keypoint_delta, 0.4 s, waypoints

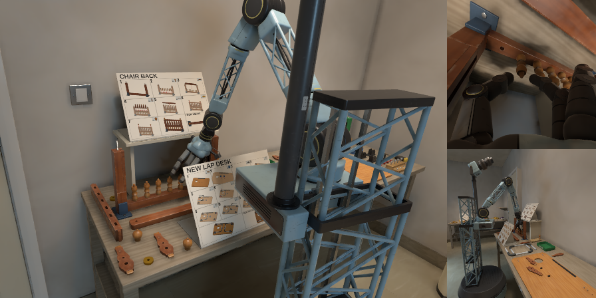R -112 594 1275, -32 94 14, -52 -5 -85, 31, tips 0 -28 176, 30 109 169, 0 26 178, -30 99 174. Base. Camera 1469, 2 35 93, 100 -6 0

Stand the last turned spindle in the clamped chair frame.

R497381503506502505501501493t500496500i500514489m500503500r500526483 B500500500
